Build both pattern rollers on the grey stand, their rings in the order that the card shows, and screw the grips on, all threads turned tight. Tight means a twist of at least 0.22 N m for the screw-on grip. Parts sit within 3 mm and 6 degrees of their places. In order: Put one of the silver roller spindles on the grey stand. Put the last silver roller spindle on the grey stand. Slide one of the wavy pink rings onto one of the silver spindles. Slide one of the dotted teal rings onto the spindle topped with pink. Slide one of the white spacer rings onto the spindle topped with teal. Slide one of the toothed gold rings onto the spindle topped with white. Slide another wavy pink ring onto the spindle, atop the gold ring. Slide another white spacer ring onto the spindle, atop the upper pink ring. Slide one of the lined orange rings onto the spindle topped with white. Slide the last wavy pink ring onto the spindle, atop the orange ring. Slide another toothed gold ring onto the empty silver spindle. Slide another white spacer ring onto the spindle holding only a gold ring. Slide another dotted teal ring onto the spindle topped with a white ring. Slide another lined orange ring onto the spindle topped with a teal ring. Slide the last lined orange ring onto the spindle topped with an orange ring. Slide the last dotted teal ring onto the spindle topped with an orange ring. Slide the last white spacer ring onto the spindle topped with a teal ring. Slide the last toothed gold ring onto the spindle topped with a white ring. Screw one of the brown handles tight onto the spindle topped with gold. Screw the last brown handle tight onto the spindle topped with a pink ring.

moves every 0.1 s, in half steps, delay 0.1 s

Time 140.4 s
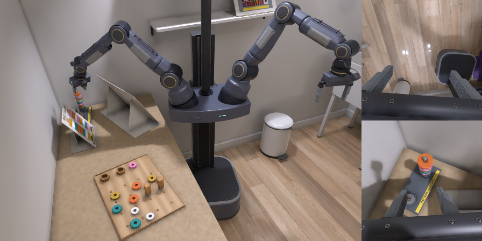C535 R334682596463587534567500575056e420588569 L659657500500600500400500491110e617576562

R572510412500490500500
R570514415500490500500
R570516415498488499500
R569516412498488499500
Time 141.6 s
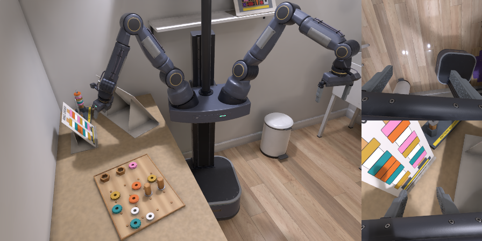C535 R377692541456586524547500588056e436577556 L659657500500600500400500491110e617576562

R568520416498488499500
R571522413499488497500
R570524415501490498500
R568528416500490500500
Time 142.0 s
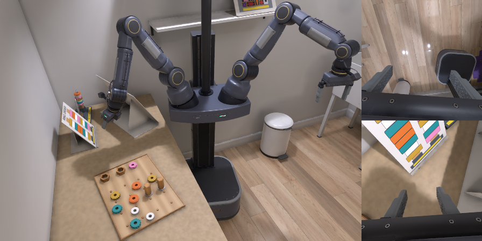C535 R392697522454587520539500592056e434580549 L659657500500600500400500491110e617576562

R567532418498488499500
R566536419498488499500
R567540418500488500500e484546428
R563544420500490500500e488552425
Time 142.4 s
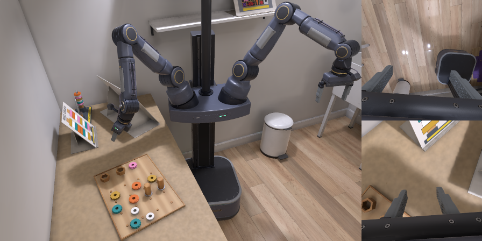C535 R406704504453587516532500595056e431586536 L659657500500600500400500491110e617576562

R565548421498488499500e497554421
R559548427498488499500e505554423
R548546440500490500500e508552434
R533540459500492500500
